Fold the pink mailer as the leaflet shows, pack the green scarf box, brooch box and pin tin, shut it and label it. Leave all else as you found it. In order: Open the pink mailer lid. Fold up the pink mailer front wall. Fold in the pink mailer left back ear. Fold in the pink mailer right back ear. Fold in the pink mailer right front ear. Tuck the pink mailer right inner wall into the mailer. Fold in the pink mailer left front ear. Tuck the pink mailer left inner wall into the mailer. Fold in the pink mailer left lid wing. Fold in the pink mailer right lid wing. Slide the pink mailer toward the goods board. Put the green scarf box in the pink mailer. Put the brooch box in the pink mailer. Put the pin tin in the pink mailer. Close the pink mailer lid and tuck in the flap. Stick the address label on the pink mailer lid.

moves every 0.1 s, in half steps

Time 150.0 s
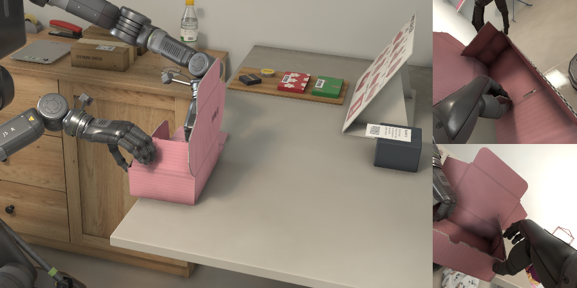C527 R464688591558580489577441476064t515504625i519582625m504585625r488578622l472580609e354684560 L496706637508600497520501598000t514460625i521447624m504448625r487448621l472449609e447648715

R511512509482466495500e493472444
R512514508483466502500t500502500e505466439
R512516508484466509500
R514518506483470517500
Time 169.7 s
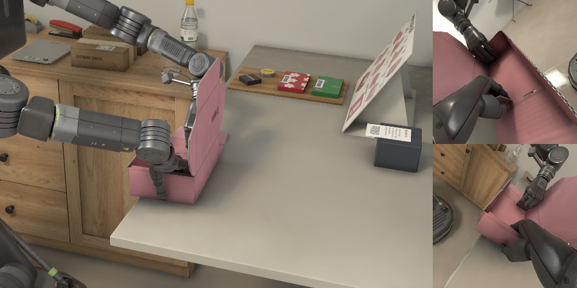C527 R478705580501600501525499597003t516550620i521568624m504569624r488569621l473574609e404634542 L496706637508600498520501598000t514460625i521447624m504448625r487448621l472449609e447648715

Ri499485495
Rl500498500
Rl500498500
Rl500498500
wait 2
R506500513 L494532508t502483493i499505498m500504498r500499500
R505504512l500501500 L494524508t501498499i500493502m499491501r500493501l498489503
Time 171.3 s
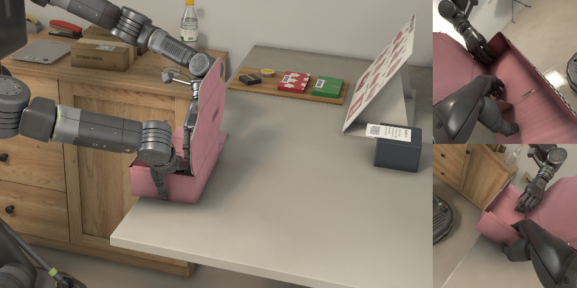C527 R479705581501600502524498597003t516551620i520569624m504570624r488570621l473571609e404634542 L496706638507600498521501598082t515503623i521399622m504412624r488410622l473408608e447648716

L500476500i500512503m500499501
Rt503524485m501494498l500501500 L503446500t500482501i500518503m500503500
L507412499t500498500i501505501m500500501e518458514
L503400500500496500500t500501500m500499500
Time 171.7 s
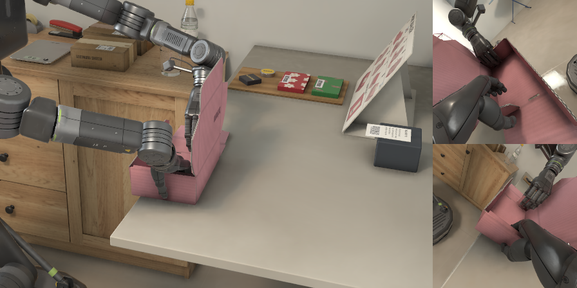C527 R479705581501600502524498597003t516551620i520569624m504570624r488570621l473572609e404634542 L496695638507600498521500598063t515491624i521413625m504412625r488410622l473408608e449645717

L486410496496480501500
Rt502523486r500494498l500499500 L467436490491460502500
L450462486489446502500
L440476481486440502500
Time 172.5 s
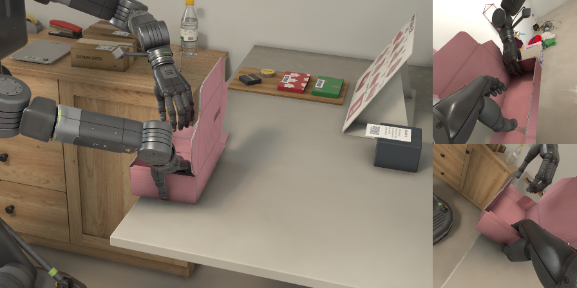C527 R479705581501600502524498597003t516551620i520569624m505570624r488570621l473571609e404634542 L478681630510599489453515587070t515496624i521411625m504410625r488410622l473408608e443645733

L441496437487436498500
L448502423490438495500
L451504409492442494500
L453508402493444493500
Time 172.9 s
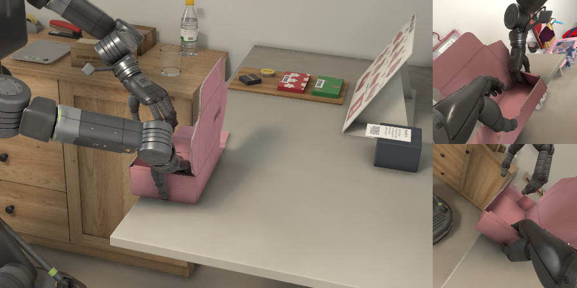C527 R479705581501600502524498597003t516551620i520569624m505570624r488570621l473571609e404634542 L468682615518598487424522561070t515496624i521411625m504410625r488410622l473408608e440658716

Rt502522487 L456508400495446491500e476548344
L455510398495446491500e469534340
L460508410496452493500
L464506427497460494500
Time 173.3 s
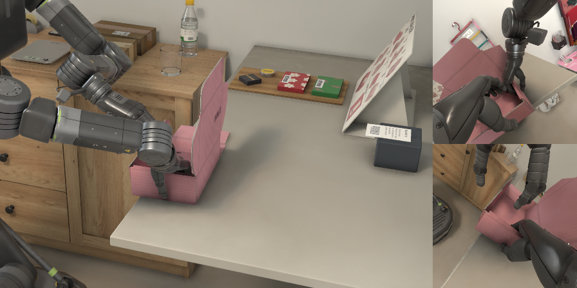C527 R479705581501600502524498597003t516551620i520569624m505570624r488570621l473571609e404634542 L461683598525596490410527534070t515496624i521411625m504410625r488410622l473408608e435666687

Rt502523487i500482495m500492498l500498500 L478502458499476496500
L491500484
hold
hold
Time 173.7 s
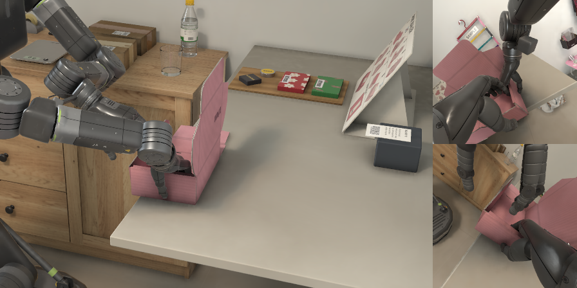C527 R479705581501600502524498597003t516551620i521569625m504570624r488570621l473570609e404634542 L458684592528596493407529524070t515496624i521411625m504410625r488410622l473408608e431666678

hold
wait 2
L498498504
L497498505
hold
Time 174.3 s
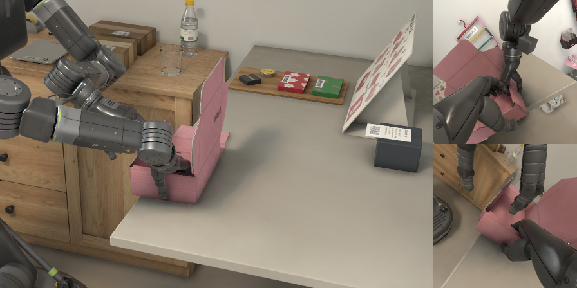C527 R479705581501600502524498597003t516551620i521569625m504570624r488570621l473570609e404634542 L458684592528596493407529524070t515496624i521411625m504410625r488410622l473408608e431667678

L500498503
hold
Rt502522488i499482494r501493498
L501508501
L501526499
L501538499
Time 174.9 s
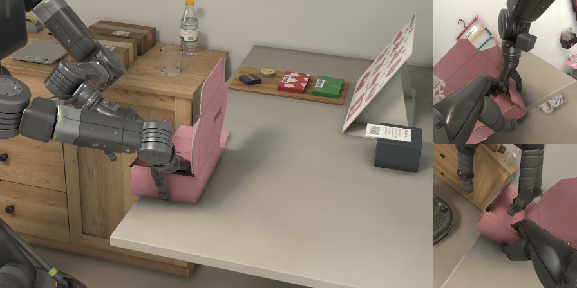C527 R479705581501600502524498597003t516551621i520569624m504570624r488570621l473570609e404634542 L458686592528596493407529524070t515496624i521411625m504410625r488410622l473408608e431667678

L503538500
L501532504
L500528506
L501530507
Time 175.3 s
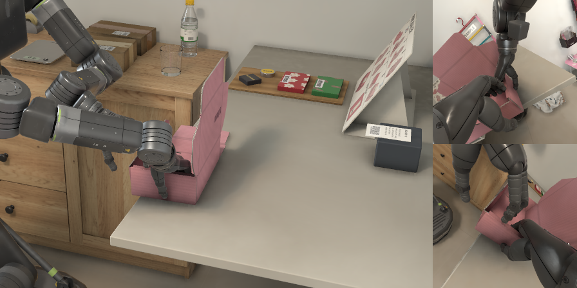C527 R479705581501600502524498597003t516551621i520569624m504570624r488570621l473570609e404634542 L458691592529595492408531524071t515496624i521409625m504410625r488410622l473408608e429669679

L504538507i500502501e498504510
L505540509504498504500i500504501
hold
Rt503524487i500481494m500491497l501498500 Li500510502
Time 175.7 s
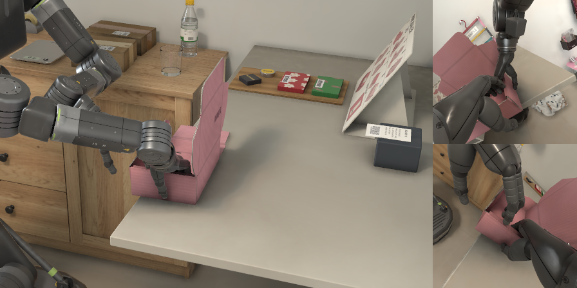C527 R479705581501600502524498597003t515551621i520569624m504570624r488570621l473570609e405634543 L458693592533594490409534523075t515496624i522401624m504410625r488410622l473408608e429670681

Li499514502
Li499516502
Li499518502
Li499520502
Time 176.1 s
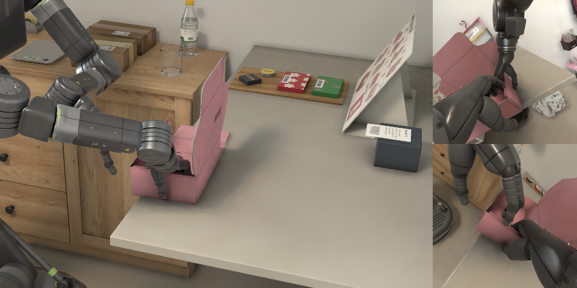C527 R479705581501600502524498597003t515551621i520569625m504570624r488570621l473570609e405634543 L458693592533594490409535523075t515496624i521401624m504410625r488410622l473408608e429670681

Li499521502
Li499523502
Li499524502
Li499526501
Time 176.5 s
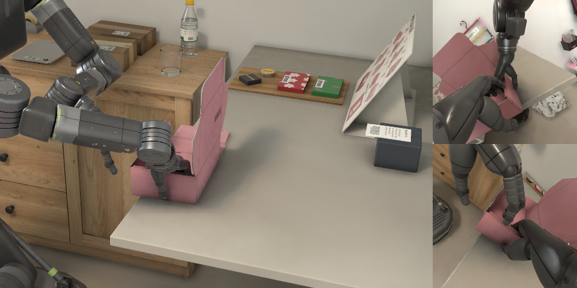C527 R479705581501600502524498597003t515551621i520569625m504570624r488570621l473570609e405634543 L459693592533594490409535523074t515496624i521403625m504410625r488410622l473408608e429670681

Li499527501
R500506503t502516492i500487497m501494499r500495498l500499500 Li499528500
R500504506t500504498i500497499m500499499r500499500l500499500 Li499529500
R501500507t500499500i500501500m500501500r500501500l500501500 Li499529499
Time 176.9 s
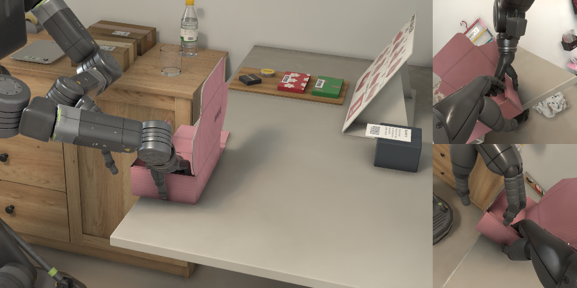C527 R479705581501600502524498597005t515550622i520570625m504570624r488570621l473570609e405634543 L459693592533594490409535523073t515496624i521405625m504410625r488410622l473408608e429670681

R501496510t500499500i500501500m500501500r500502500l500502500 Li499530499
R501494510t500499500i500502500m500502500r500502500l500503500 Li499531499
Rt500499499i500503500m500503500r500503500l500503500
R503496506t501490500i500507500m500507500r500507500l500507500 Li499532498
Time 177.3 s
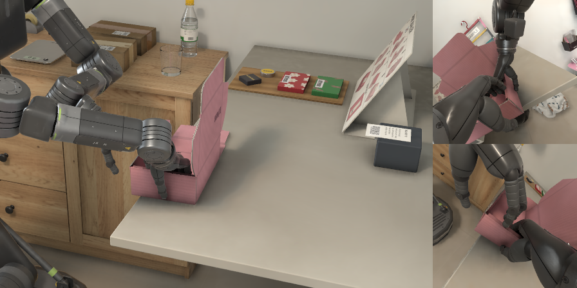C527 R479705582501600501524498597012t515545622i520572625m504573624r488573621l473574609e404634542 L459692592534594490409535523072t515496624i521407625m504410625r488410622l473408608e429669681

Rt501473501i500513501m500513501r500513501l500509500
Rt501462501i500517501m500517501r500517501l500516499 L497526508i499532498
Rt500468501i500519500m500519500r500518501l500517497 L497502508i498533497
Rt499477500i500519499m500519500r500517500l499516495 L498478513
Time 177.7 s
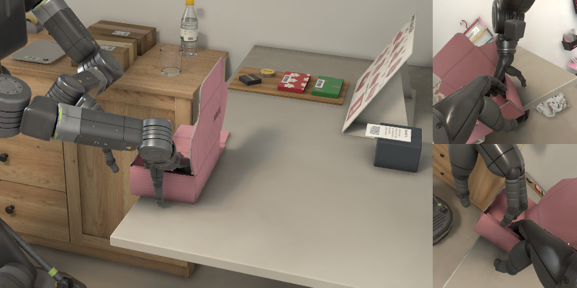C527 R479704582501600502524498597068t516509624i520593626m504593625r488593622l473592608e405634542 L459691592532594491409534523066t515496624i520419626m504410625r488410622l473408608e429669680

Rt499487501i500511500r500512500l499510496 L497456524506502513500
Ri501505500m500506500r500506499l499505498 L502448544505504512500i500513498
Ri500499500m500499500r499500500l500501500 L504454574504510510500i501486502e529488563
R498490504i500497500m500497500r500497500l500498501 L504474601504512510500i501475503e527494596
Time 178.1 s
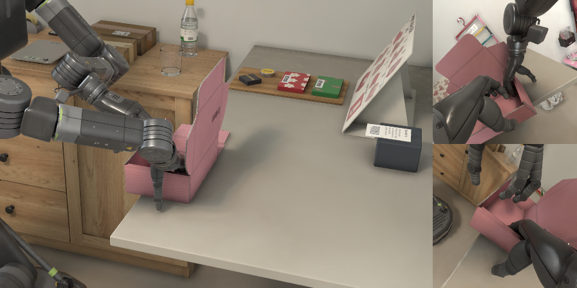C527 R479704582501600502525498597086t515500625i521600626m504602625r488601622l472599605e404634542 L459683600526596492408527527057t515496624i520436623m504410625r488410622l473408608e433667686

R500466506i500497500m500496500r500496500l501496502 L506486615504514510500i501475502e520496616
R500438508i500496500m500496500r500496500 L506488615504514510500e510492620
R498414507i500496500m500495500r500496500 L508490614504514510500e505484622
R502410514500502500500 L506490612504516510500i500498500
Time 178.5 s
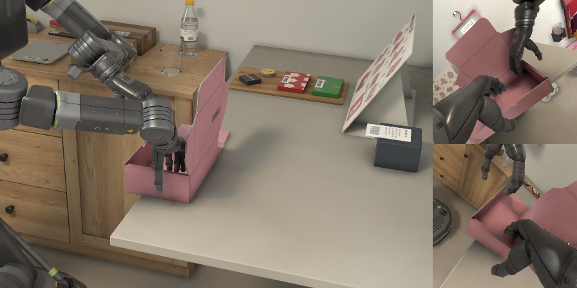C527 R479694583501600502524498597081t515499625i521596626m504597625r488596622l473596607e404629539 L461681622519598492409520536070t515496624i521412625m504410625r488410622l473408608e435666709

R510424532499506501500 L506492612505518512500
R520444555499510501500 L509494612509520513500
R527472575497512503500e533478534 L512496613511520515500
R527500578497512503500e536490543 L512498613509520516500
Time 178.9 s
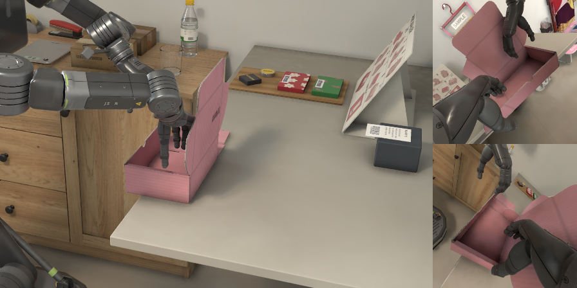C527 R483683592500600500530500595080t515499625i521594626m504595625r488595622l473595607e407622542 L462680644510599496413511548070t515496624i521411626m504410625r488410622l473408608e433658734

R521536562497504500500e533514546 L509502612508520515500
R511562539499496499500e520536541 L508508611506520513500
R503576521500490500500e515546540 L507520604505518509500
R501572513501490499500e512544537 L507534598504514504500
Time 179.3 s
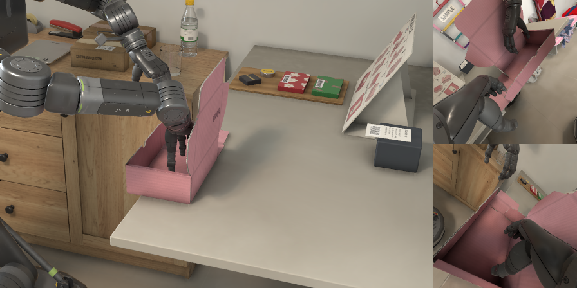C527 R486695602499600499529501596080t515499625i521594626m504595625r488595622l473595607e412627550 L464683668500600500421501561070t515496624i521411626m504410625r488410622l473408608e424644757

R500566508501492499500 L500560578
R500556506500494500500 L494576556500500500500
R500546503500496500500 L487582525500494500500
R499536499 L489566502500492500500
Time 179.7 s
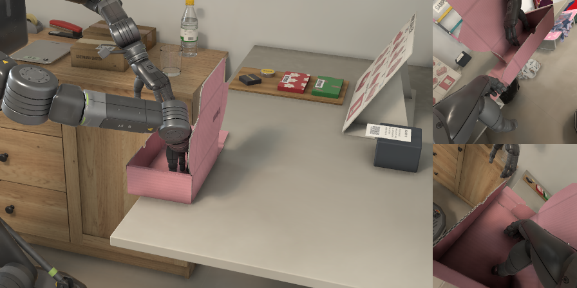C527 R486706603499600499525501597080t515499625i521594626m504595625r488595622l473595607e414634556 L463697678500600500421500561070t515496624i521411626m504410625r488410622l473408608e415639766

R497530497 L491538492500494500500
R496528496
R496528496
hold
